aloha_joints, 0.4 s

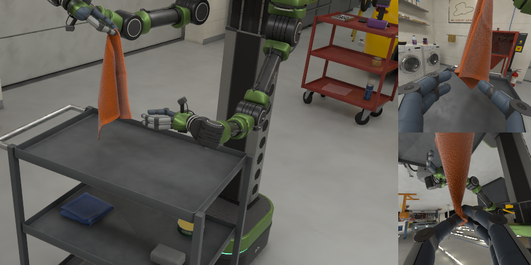R joints 7 81 44 70 -104 -170, 697 -110 1258, -52 67 -53, -78 -62 0, 0, tips 0 -8 145, 12 3 147, -12 4 148. L joints 6 36 71 96 -114 18, 687 48 1004, 37 -93 -4, -93 -37 0, 44, tips 0 31 145, 12 -30 147, -12 -30 147. Torso joints 495. Camera 1776 926 1637, -76 -47 -44, -56 82 8
[0.104, 0.624, 1.230, 1.668, -1.985, 0.318, 0.35, 0.000, 0.031, 0.145, 0.012, -0.030, 0.147, -0.012, -0.030, 0.147, 0.121, 1.408, 0.775, 1.228, -1.811, -2.962, 0.00, 0.000, -0.008, 0.145, 0.012, 0.003, 0.147, -0.012, 0.004, 0.148, 0.495]

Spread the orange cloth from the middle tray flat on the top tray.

[0.104, 0.623, 1.231, 1.668, -1.985, 0.318, 0.34, 0.000, 0.031, 0.145, 0.012, -0.029, 0.147, -0.012, -0.030, 0.147, 0.121, 1.408, 0.775, 1.228, -1.811, -2.962, 0.00, 0.000, 0.018, 0.130, 0.012, -0.018, 0.135, -0.012, -0.018, 0.135, 0.495]
